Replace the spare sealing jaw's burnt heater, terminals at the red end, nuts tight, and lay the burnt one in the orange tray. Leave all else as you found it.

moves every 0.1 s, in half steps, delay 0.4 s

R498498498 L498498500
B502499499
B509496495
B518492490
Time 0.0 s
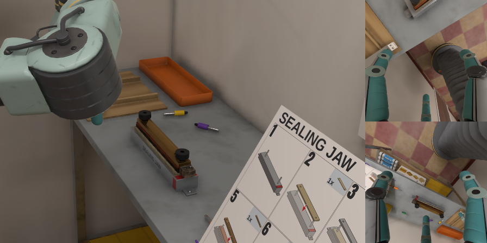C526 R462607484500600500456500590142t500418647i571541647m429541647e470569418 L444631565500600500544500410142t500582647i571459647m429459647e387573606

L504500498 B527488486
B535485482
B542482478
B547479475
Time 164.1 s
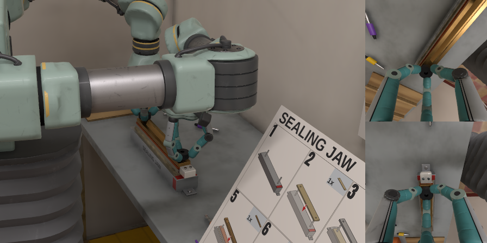C526 R507654524500600500401500511022t500481645i518507645m483511646e518584455 L485654569500600500500500400022t500519645i516488645m482492645e435583618

R498494500502504500500t500516491i472494484m521484485 L498494496500506500500t500482491i481520485m525508486
R498494500502526500500t501517491i471493483m523483484 L498494496500528500500t500481490i479521483m527509484
R498494500502552500500i470493482m524483483 L498494496500554498500t500481489
R498494500500570500500 L498494496500572498500i478521482m527510483
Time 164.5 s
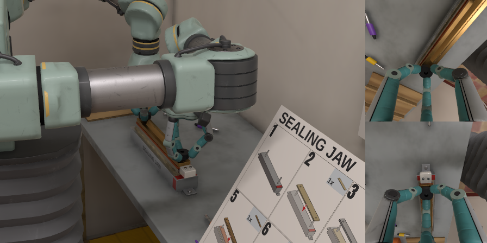C526 R507654524500600500401500511022t500481645i518507645m483510646e518584455 L485654569500600500500500400022t500519645i516489646m483492645e435583618

R498494500500578500500 L498494496500578500500
R498494500500580500500 L498494498502580500500
R498494500500580500500 L498494498502580500500t500482490i480523482m529506483
R498494500500580500500m522481483 L498494498500582500500
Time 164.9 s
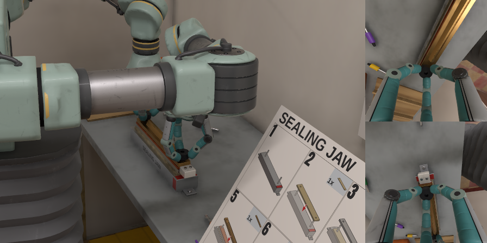C526 R507654524500600500404500529022t500482645i518507645m483510646e518585455 L485654569500600500481500402022t500518645i516489645m483492645e435582618

R498494498502580500500 L498494496500582500500t500481490i482526483m530503484
R498494498502580500500t501518490m520480484 L500494496500582500500i483529482m529500485
R500494498502576500500 L501494494500576500500i484531482m528497486
R500494498500554500500t501519490i470493482m518479485 L501494494500554500500t499481490i485533482m528495486
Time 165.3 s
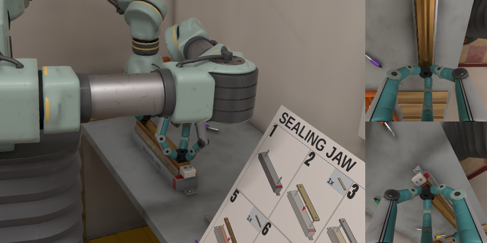C526 R507654524500600500428500570022t500481645i517508645m485512645e518589455 L485654569500600500438500421022t500518645i514486645m482496645e436580618

Lt499481490i486534482m529494487
Rt501519490i469495482m517477485 Lt499481489i486535481m529492486
hold
Lt499481490m530490487
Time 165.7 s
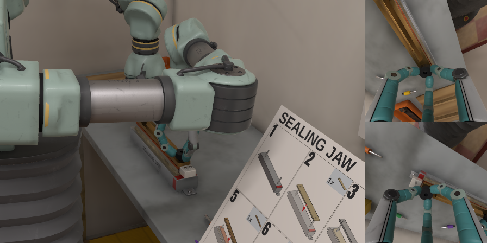C526 R507654524500600500467500594022t500481645i518507645m486512645e518592455 L484654570500600500410500457021t500518645i512484645m483499644e436578617

Rt501519490m516476485 Lt499482491i482530481m531491486
Li476499489m525509485
Rt501519489i469496482m516475484 L511498493t500494497i488497496m516509490
Rt501520490 L511496491t500499500i496499499m504503498
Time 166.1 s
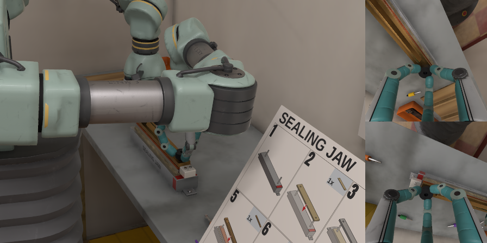C526 R507654524500600500473500596022t500481645i518507645m486512645e518593455 L484653569499600500407499463021t500517644i519493645m482498644e436578617

Rt501520489i469497482 L509494491500496498500t500502500i502502499m498498501
Rt501520489 L509494491500460496500t500503500i503501499m497497501
Rt501520489 L505496493500418498500t500503500i503500499m497496500
Rt501520490 L502498496500386498500t500504500i503498500m497495500
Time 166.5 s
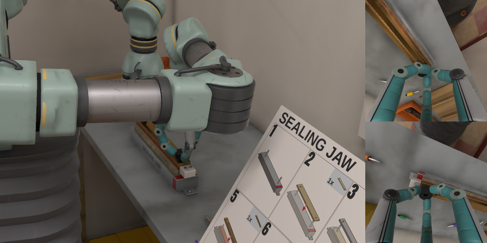C526 R507654525500600500473500596022t500480645i517507645m485511645e518593455 L483653570499600500407499464009t500509641i510508638m486495643e436577617

Rt502519490m516476484 L498498498500376500500t500510503i510491505m494492501
Rt502519490 L498500498500374500500t500512504i510485508m492491502
Rt502519490 L498498498500382500500t500510504i509485508m495494502e498514502
Rt502519490 L498500498500418500500t500506502i505487505m498498501
